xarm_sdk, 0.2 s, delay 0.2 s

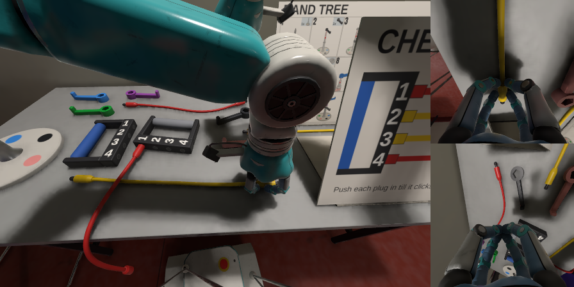R 508 -84 170, 35 15 -93, -73 67 -17, 1, tips 0 -7 122, 8 0 122, 0 7 122, -8 0 122. L 281 -124 18, -1 -14 -99, 81 58 -9, 18, tips 0 14 124, 13 0 124, 0 -18 123, -19 0 124. Base. Head -8 48. Camera 155 -11 294, 66 -9 -74, -14 -99 0
right.set_servo_cartesian([508.1, -84.3, 169.9, -169.7, 19.7, -129.0])
right.set_gripper_position(4)
right.move_thumb(0.0, -7.5, 121.8)
right.move_index(8.1, 0.0, 122.1)
right.move_middle(0.0, 6.5, 121.5)
right.move_ring(-8.0, 0.0, 122.3)
left.set_servo_cartesian([281.2, -123.9, 18.1, -174.9, 5.9, 126.3])
left.set_gripper_position(121)
left.move_thumb(0.0, 13.8, 123.7)
left.move_index(12.5, 0.0, 124.0)
left.move_middle(0.0, -17.5, 123.2)
left.move_ring(-19.1, 0.0, 123.7)
base.move(0.0, 0.0, 0.0)
head.move(-8.0, 48.0)

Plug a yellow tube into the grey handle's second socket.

right.set_servo_cartesian([507.9, -84.4, 169.9, -169.7, 19.7, -129.0])
right.set_gripper_position(0)
right.move_thumb(0.0, -5.5, 120.9)
right.move_index(2.7, 0.0, 119.3)
right.move_middle(0.0, 4.6, 120.8)
right.move_ring(-2.8, 0.0, 119.3)
left.set_servo_cartesian([281.2, -124.0, 17.5, -174.9, 5.9, 126.3])
left.set_gripper_position(4)
left.move_thumb(0.0, 4.9, 119.2)
left.move_index(-0.3, 0.0, 117.8)
left.move_middle(0.0, -8.0, 118.9)
left.move_ring(-7.4, 0.0, 118.7)
head.move(-7.9, 48.0)
